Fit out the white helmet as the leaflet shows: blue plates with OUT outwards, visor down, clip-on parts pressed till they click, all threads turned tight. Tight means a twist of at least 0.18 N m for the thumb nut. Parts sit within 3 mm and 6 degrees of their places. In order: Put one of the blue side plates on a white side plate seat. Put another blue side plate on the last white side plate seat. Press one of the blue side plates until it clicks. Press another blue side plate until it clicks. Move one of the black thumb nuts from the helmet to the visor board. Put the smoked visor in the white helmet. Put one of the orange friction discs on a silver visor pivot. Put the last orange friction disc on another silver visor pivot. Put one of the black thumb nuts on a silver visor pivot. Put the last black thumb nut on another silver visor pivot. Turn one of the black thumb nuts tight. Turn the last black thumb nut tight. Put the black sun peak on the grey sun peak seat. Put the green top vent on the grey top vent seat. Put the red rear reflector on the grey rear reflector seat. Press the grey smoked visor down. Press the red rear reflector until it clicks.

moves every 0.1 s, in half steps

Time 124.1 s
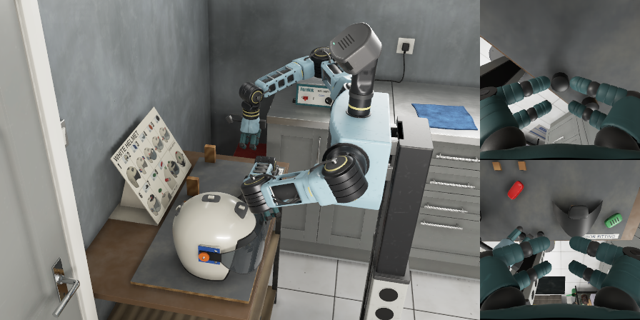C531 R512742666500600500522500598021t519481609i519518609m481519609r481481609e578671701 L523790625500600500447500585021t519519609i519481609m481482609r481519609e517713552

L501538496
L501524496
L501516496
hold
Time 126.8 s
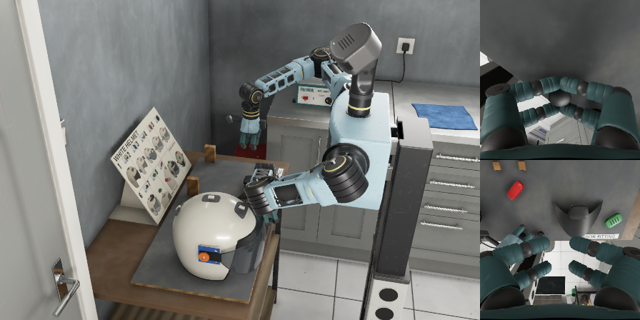C531 R512742666500600500522500598021t519481609i519518609m481519609r481481609e578671701 L523797625500600500447500585000t519506608i519493608m481493608r481506608e520715553

L501470498
L501454496
L501432496e476482489
Re497490497 L501416496
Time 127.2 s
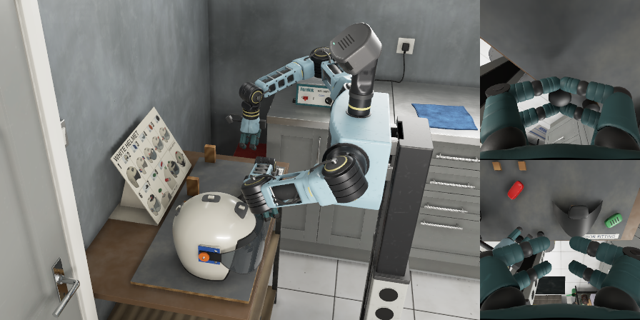C531 R512742666500600500522500598021t519481609i519518609m481519609r481481609e578671701 L523789625500600500447500585000t519506608i519493608m481493608r481506608e517713551

L501400498
L501392498
L503396499
L503406497
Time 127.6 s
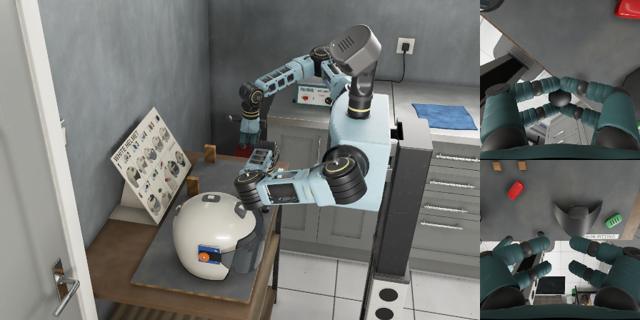C531 R512742666500600500522500598021t519481609i519518609m481519609r481481609e578670700 L523773625500600501447499585000t519506608i519493608m481493608r481506608e512708549

L503428497
L501446496
L501468498
hold
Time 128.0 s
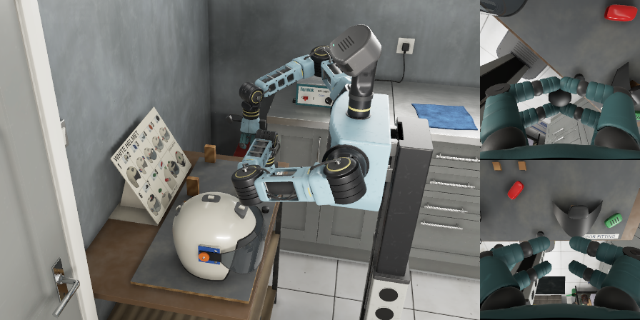C531 R512742666500600500522500598021t519481609i519518609m481519609r481481609e578670700 L523765625500600500447500585000t519506608i519493608m481493608r481506608e510704549

hold
hold
hold
B500504500
B500516500
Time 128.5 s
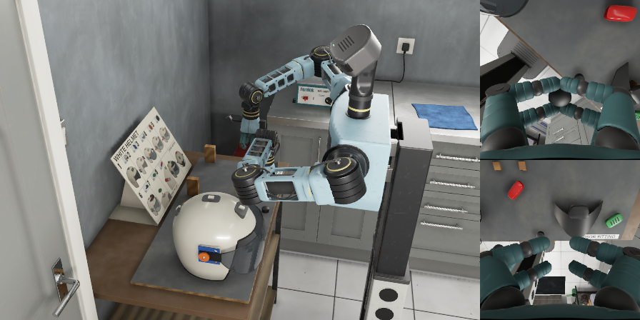C531 R512743666500600499522501598021t519481609i519518609m481519609r481481609e578670700 L523765624500600500447500585000t519506608i519493608m481493608r481506608e510704549

B500531501
B500539501
B500535501
B500521500
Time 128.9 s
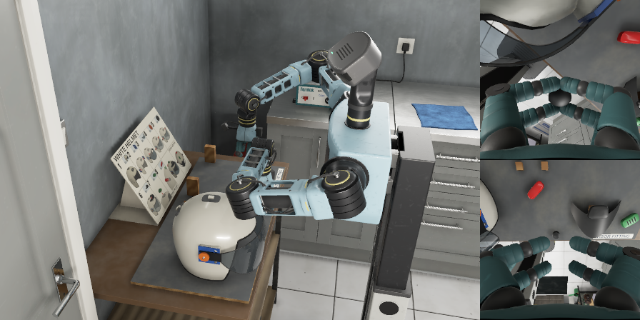C531 R508742649500600501522499598021t519481609i519518609m481519609r481481609e574670687 L519764608500600501447499585000t519506608i519493608m481493608r481506608e507704535

hold
hold
hold
hold
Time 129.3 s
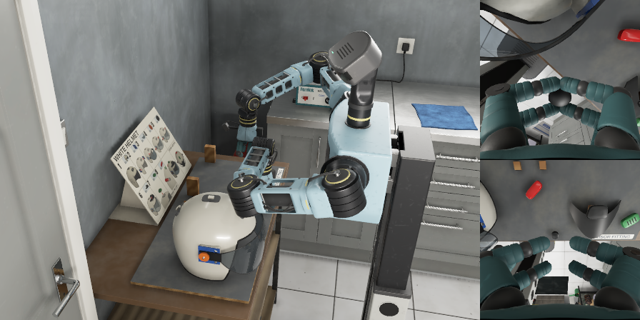C531 R509743653500600499522501598021t519481609i519518609m481519609r481481609e575670685 L520765611500600499447501585000t519506608i519493608m481493608r481506608e507704535

hold
hold
hold
hold
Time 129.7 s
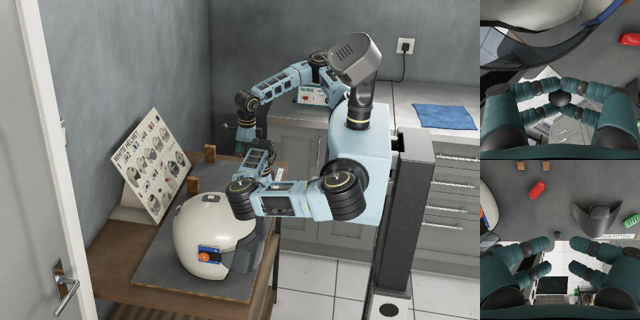C531 R508742650500600500522500598021t519481609i519518609m481519609r481481609e574670685 L519765609500600500447500585000t519506608i519493608m481493608r481506608e507704534

hold
hold
hold
hold
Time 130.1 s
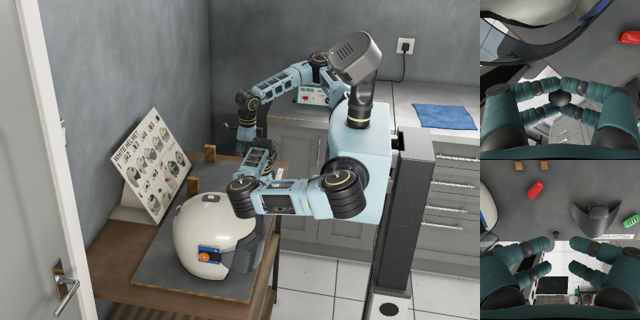C531 R508742651500600500522500598021t519481609i519518609m481519609r481481609e575670685 L520765610500600500447500585000t519506608i519493608m481493608r481506608e507704534

hold
R508510495500492500500 L500486494499494497500
R518526492501484498500e501520503 L499470491498484493500
R531552484499466496500 L492442480499470485500
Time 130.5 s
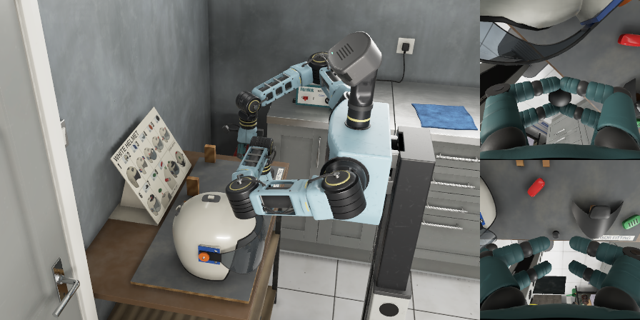C531 R510745650500600500517500599021t519481609i519518609m481519609r481481609e575671685 L520762609502600500443502582000t519506608i519493608m481493608r481506608e506704534

R543574475499452496500 L485418467497456478500
R554598469499434496500e506540507 L472396454496442471500
R562616465499424497500 L466382443494430464500
R564626466498420499500 L458380435491424461500
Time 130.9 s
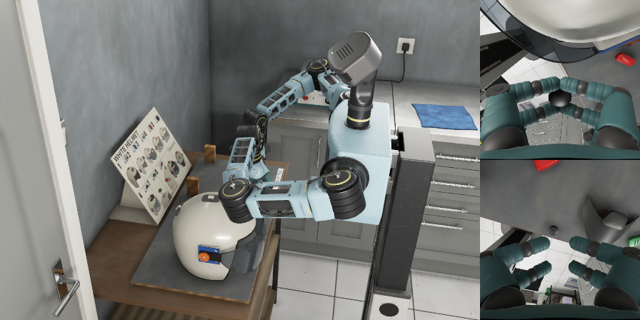C531 R518760646503600500482500598021t519481609i519518609m481519609r481481609e575677686 L516746602518598502421513560000t519506608i519493608m481493608r481506608e502701527

R560624471499424504500e499550497 L451386429490422458500
R549612475498436506500e498548499 L447398423488422457500e472474419
R537594481500452506500e499544497 L445412418486422457500e476476415
R522568487501470504500 L444426415485422454500e481480412
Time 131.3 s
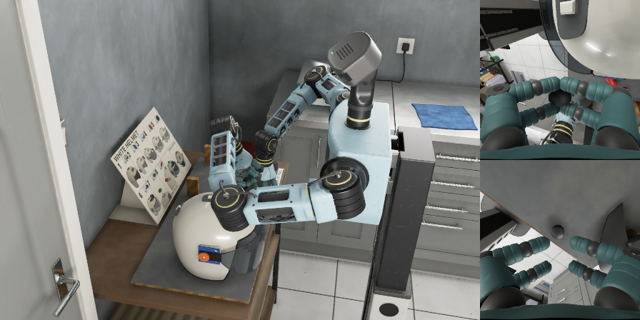C531 R524777643501600500452500588021t519481609i519518609m481519609r481481609e575684686 L509732592535593507409532527000t519506608i519493608m481493608r481506608e498698514

R512546491499484504500 L444440414484424451500e491496414
R506524496 L442454413483426449500
L444466414481428446500
R503502499500500500500 L444480414480430444500
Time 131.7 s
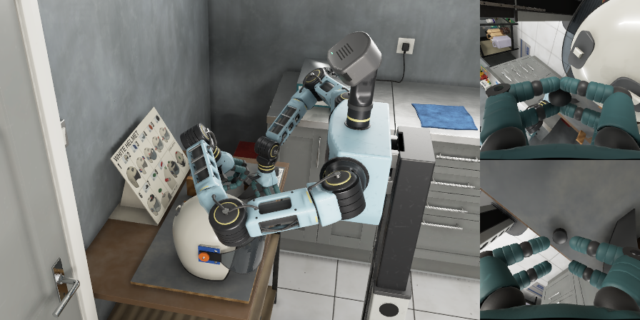C531 R526783642500600500446500584021t519481609i519518609m481519609r481481609e574687685 L499723578556580520422559482000t519506608i519493608m481493608r481506608e497698500

L448490415480432444500
L451502414481434442500
L452512414481436440500
L454522417482438438500
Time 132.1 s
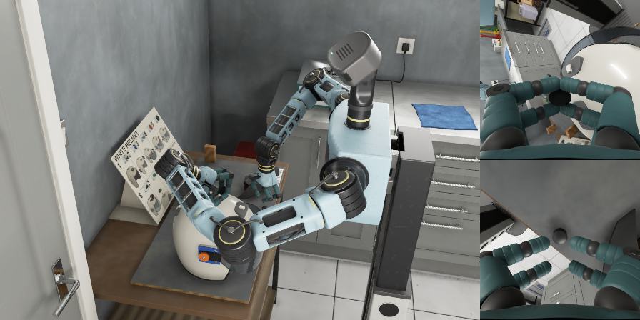C531 R526783642500600500446500584021t519481609i519518609m481519609r481481609e574687685 L492723565569562537457576452000t519506608i519493608m481493608r481506608e500701487

L455530420483438436500
L458540423484440434500
L461546426484440434500
L465556427484442432500
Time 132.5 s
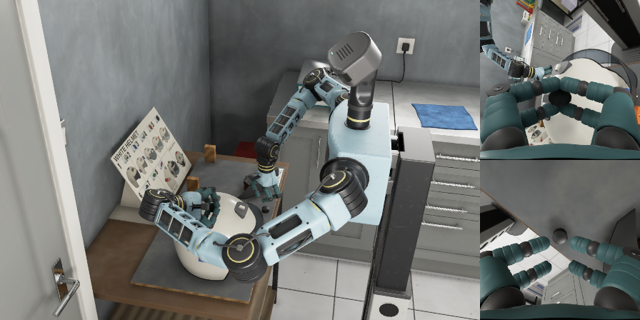C531 R526783642500600500446500584021t519481609i519518609m481519609r481481609e574687685 L485728553572540556504579438000t519506608i519493608m481493608r481506608e505706477

L467562433486442433500
L470570436486444433500
L473576441486444433500
L475582446486444433500
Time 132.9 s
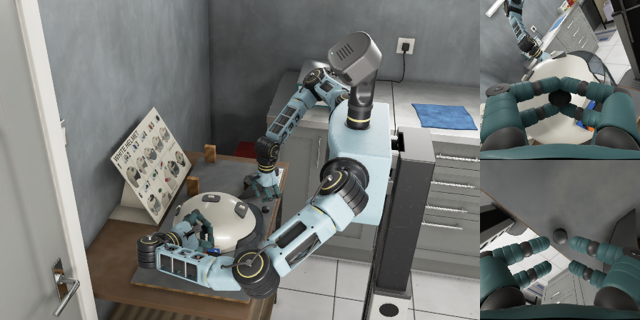C531 R526783642500600500446500584021t519481609i519518609m481519609r481481609e574687685 L479739544563519576550564442000t519506608i519493608m481493608r481506608e512711470

L477586451487444431500
L478590456487444431500
L481592459489444432500
L483588464489448436500
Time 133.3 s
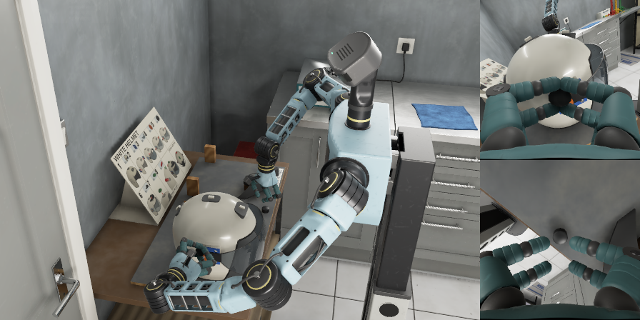C531 R526783642500600500446500584021t519481609i519518609m481519609r481481609e574687685 L476751538544506589582538457000t519506608i519493608m481493608r481506608e518716467

L488580470491454443500
L491562478492464457500
L495546483496474469500
L499526491498484482500
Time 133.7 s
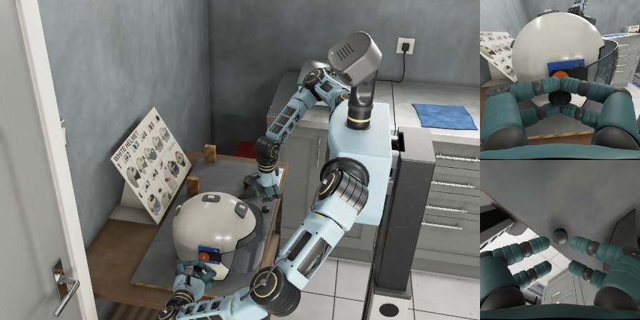C531 R526783642500600500446500584021t519481609i519518609m481519609r481481609e574687685 L473762534524500597596512476000t519506608i519493608m481493608r481506608e523721466

hold
hold
hold
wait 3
R501500503 L501498503
